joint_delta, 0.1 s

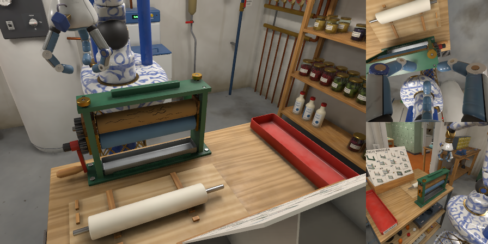R joints -2 8 -22 100 3 73 114, 438 -119 322, 0 0 -100, -70 -72 0, 46, tips 0 -31 133, 26 15 133, -27 16 133. Torso joints 585. Base. Camera 987 -124 519, -77 34 -54, 39 92 2

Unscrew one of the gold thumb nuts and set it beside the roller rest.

R494518477504507480706501t500500500i500500500m500500500 B500500500
